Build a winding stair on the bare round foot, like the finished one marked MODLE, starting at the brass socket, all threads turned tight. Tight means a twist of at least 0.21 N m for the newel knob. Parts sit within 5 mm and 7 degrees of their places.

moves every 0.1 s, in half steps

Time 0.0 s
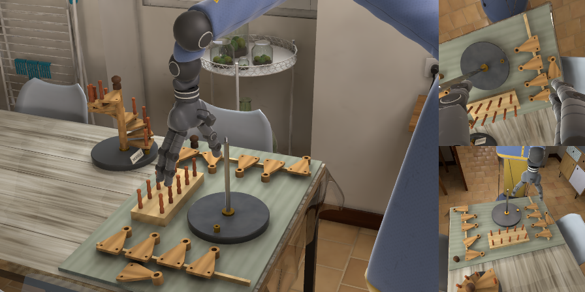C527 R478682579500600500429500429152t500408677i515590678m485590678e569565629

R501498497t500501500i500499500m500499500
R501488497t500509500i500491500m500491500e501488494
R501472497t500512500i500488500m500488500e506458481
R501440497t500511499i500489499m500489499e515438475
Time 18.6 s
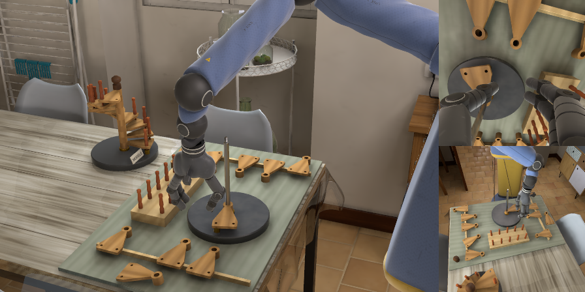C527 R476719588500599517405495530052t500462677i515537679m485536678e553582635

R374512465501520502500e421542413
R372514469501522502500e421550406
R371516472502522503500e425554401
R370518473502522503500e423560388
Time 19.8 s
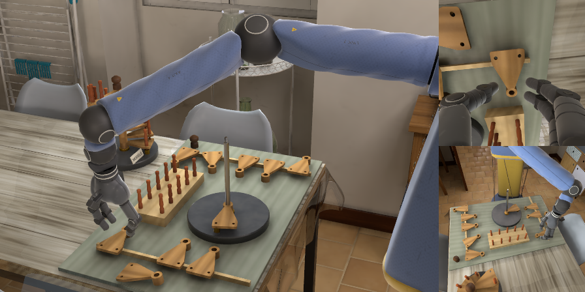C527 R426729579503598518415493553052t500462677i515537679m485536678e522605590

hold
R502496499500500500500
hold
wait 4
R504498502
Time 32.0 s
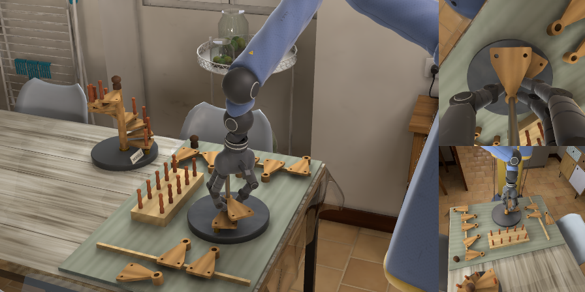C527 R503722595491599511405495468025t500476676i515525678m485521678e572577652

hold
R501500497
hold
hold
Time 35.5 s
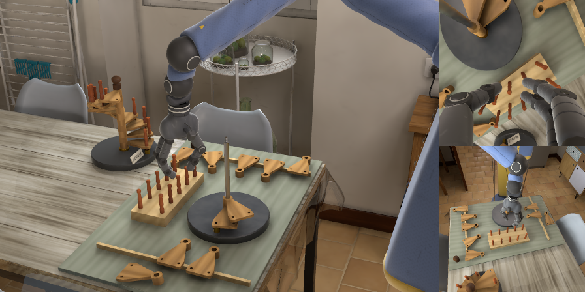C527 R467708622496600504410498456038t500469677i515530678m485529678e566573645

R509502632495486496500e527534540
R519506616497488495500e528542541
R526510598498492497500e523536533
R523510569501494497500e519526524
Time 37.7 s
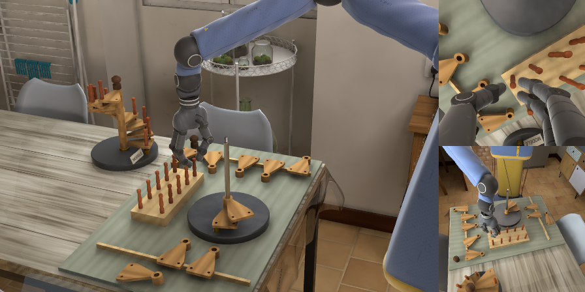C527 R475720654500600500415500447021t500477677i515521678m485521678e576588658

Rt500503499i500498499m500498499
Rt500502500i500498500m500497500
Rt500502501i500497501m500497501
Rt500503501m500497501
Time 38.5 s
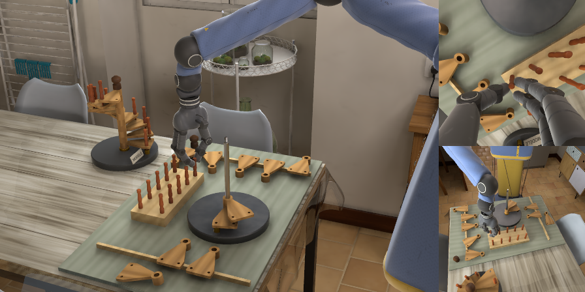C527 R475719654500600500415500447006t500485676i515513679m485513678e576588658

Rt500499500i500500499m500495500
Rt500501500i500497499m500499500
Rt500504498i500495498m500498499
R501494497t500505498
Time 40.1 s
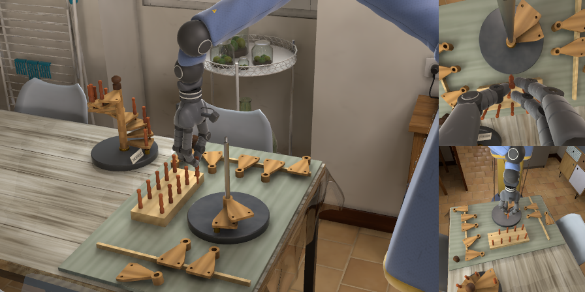C527 R479698611500600501444501417002t500486676i515513679m485509677e573569649

R530506360499458498500e468490468
R536512369499462498500e470494470
R539516391499470498500
R537518416497482499500
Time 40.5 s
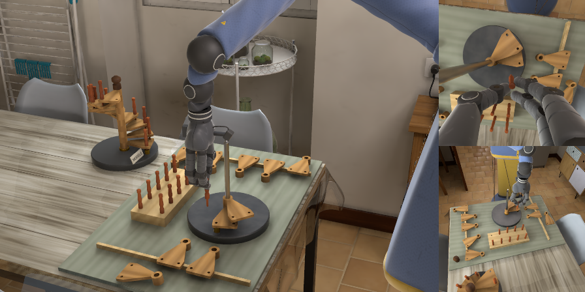C527 R486700586500600501466501406002t500486676i515513679m485509677e567566642

R529518446497492499500
R521520471497496499500
R511514485
R504508492
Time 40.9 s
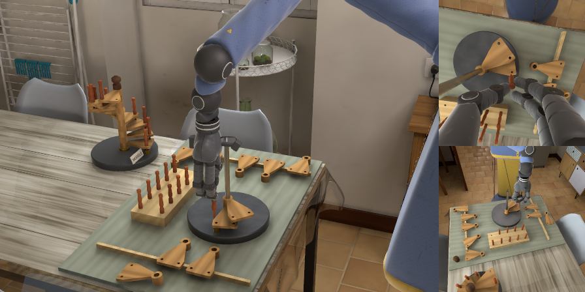C527 R489704581500600500469500405002t500486676i515513679m485509677e565569642

R501502497
hold
hold
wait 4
R501500497
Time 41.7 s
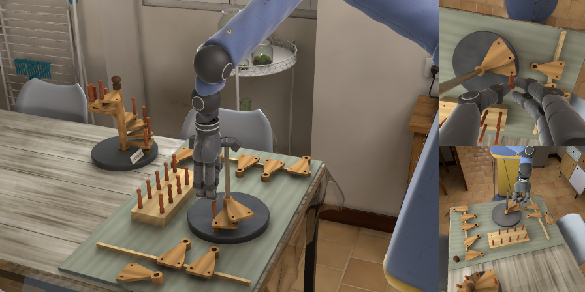C527 R489705581500600499469500405002t500486676i515513679m485509677e565570642

R502504496499500498500
R503508498496500498500
R503510498493500497500
R503510498
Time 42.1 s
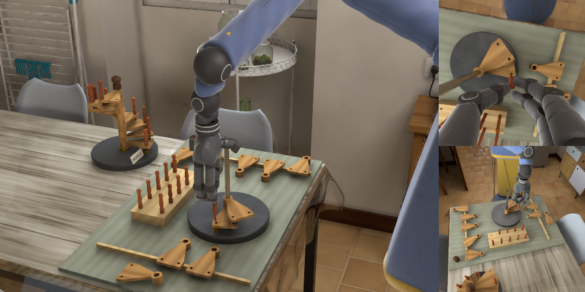C527 R490707581501600497469497405002t500486676i515513679m485509677e565572643

R501510497
R501510497
R502510496e497504499
R505508497
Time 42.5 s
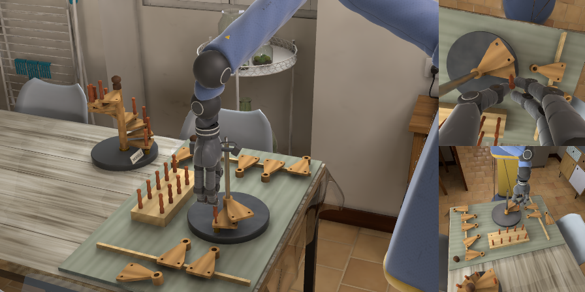C527 R490709581502600496469497405002t500486676i515513679m485509677e565573644

hold
R501500497
hold
hold
hold
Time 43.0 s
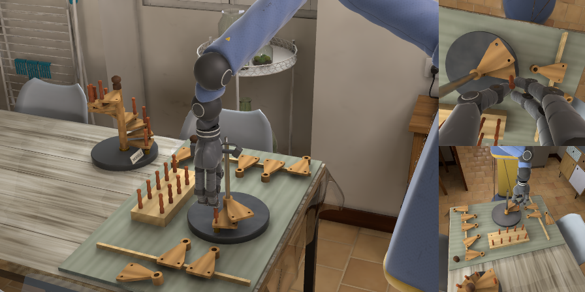C527 R490710580502600496469497405002t500486676i515513679m485509677e565573644

hold
hold
Rt500503499i500494498
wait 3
R499500496501500497500
R499504496
R499506498
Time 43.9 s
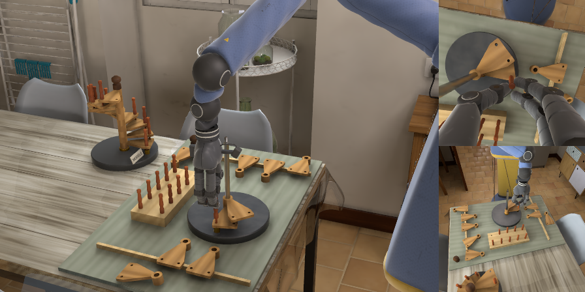C527 R490711580503600496469497405002t500486676i515513679m485509677e564574643

R501508497
R501510497
R501510497
R501510497
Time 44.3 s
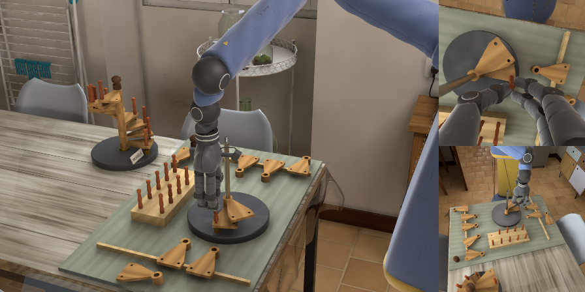C527 R490713580503600496469497405002t500486676i515513679m485509677e563576643

R502508496
R502506496
R502500499
R501498497
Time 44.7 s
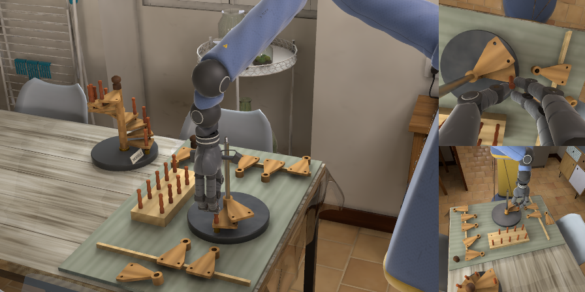C527 R490714580503600496469497405002t500486676i515513679m485509677e563577643

hold
hold
hold
hold
hold
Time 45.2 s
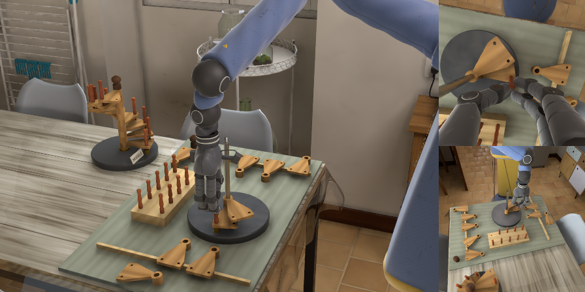C527 R490714580503600496469497405002t500486676i515513679m485509677e563577643

R501498497500496500500
R501498497500492500500t500501500i500498499
R501498497500490500500t500499500i500501500
R501496497500492500500t500498500i500502500m500502500
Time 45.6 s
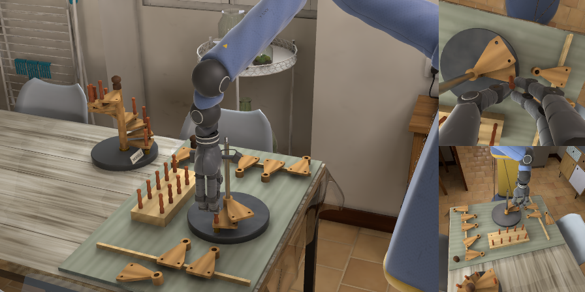C527 R490714580503600496474497404004t500485677i515514679m485509677e563576643

R501484497500494500500t500497500i500503500m500504500
R501470497t500496500i500504500m500505500
R499456498t500491500i500509500m500512501
R493452500t500483500i500516500m500519501
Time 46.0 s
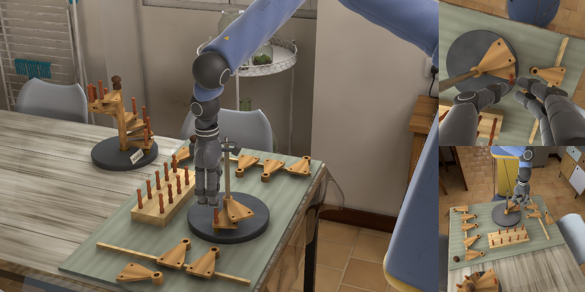C527 R490708580503600496476497403018t500478677i515520679m485517678e564573643

R474458515t500481500i500519499m500522500e502474489
R454470536t500487500i500514499m500516500
R439484566
R436492590
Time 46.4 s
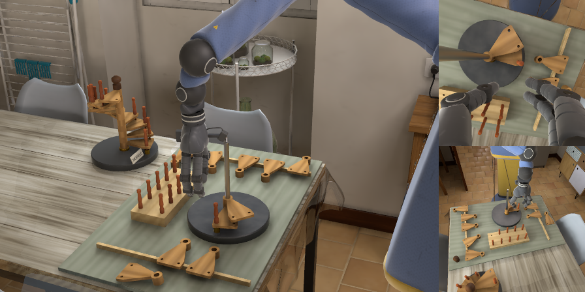C527 R480703591503600496476497403051t500463677i515536678m485536678e564570641

R449498613501492502500e507506510
R468504624502480506500e517502518
R491508628501464509500e532498529
R510510627501450512500e549502544
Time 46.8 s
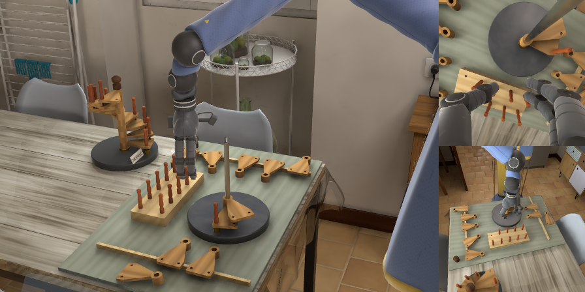C527 R475705617501600496494496400052t500462677i515537678m485536678e569569645

R527512624501440512500e567522566
R542516621499438513500e583544581
R556520617498440511500e589546580
R565522608495442511500e590542571
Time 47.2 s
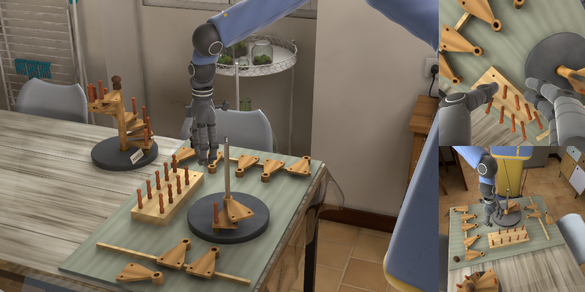C527 R483708640495600493533495406052t500462677i515537678m485536678e586575660

R572524598494440509500e595544568
R583528593494440509500e596556565
R591536586493440507500e592552556
R591544576492444506500e584560549
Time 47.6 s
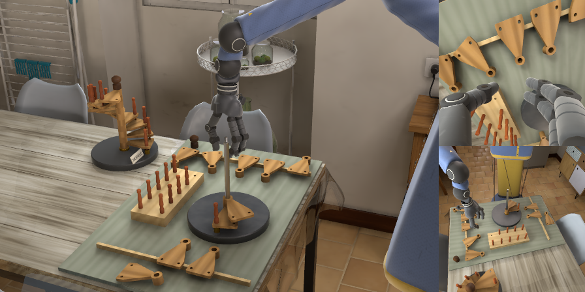C527 R503716662493599484574494433052t500462677i515537678m485536678e607584673

R578548558495458503500e564556536
R562550537497474502500
R540542519498486501500
R522532507500494500500
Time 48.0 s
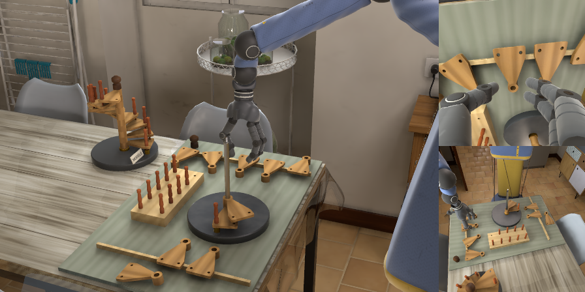C527 R514726669495598481585494447052t500462677i515537678m485536678e618593679

R508520502
R504510499
R502504499
hold
